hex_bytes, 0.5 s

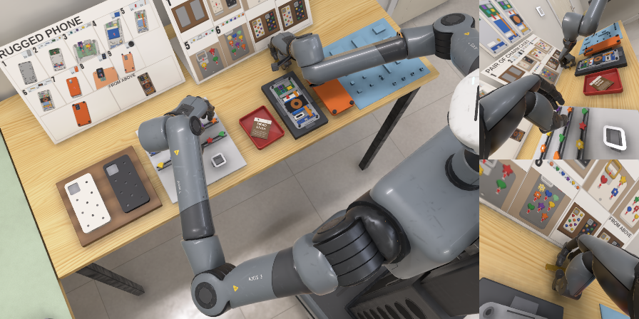R 86 1147 795, -3 100 3, -37 -4 93, 0, tips 17 34 107, 25 54 109, 6 44 68, -13 41 61. L -127 1043 532, 12 98 14, -38 17 -91, 21, tips 17 -28 123, 25 -66 125, 6 -65 125, -14 -66 121. Base. Camera 1147, -3 93 38, 100 3 0

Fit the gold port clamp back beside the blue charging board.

80780561C81C829804FE77F78177FD7FE7EB800800800800800800800800800800800800800C89800800800800800800800800800800800800800800800
